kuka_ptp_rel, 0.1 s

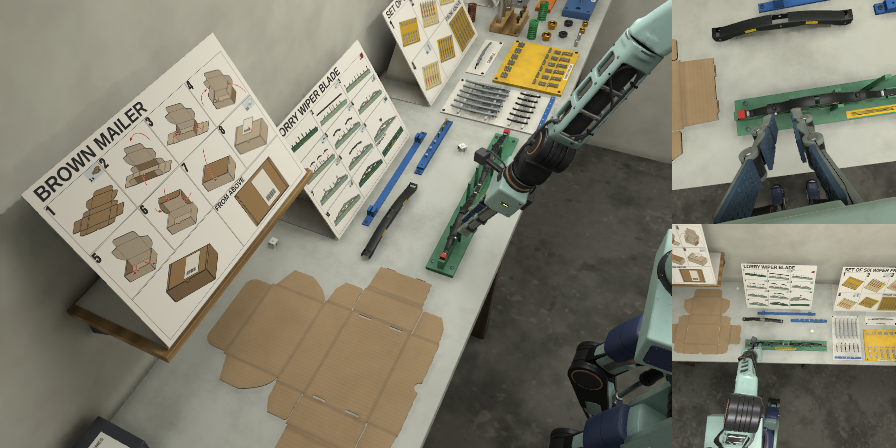R joints 43 24 38 139 -118 11 99, 466 -45 943, 45 -1 -89, 9 -99 6, 21. Torso joints 401. Base. Camera 257 858 1926, 35 -58 -73, -89 -45 -7

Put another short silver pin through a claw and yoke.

PTP_REL {A1 -5.48, A2 -0.83, A3 -6.14, A4 -1.37, A5 13.99, A6 -2.20, A7 -14.42}
GRIP(21.0)
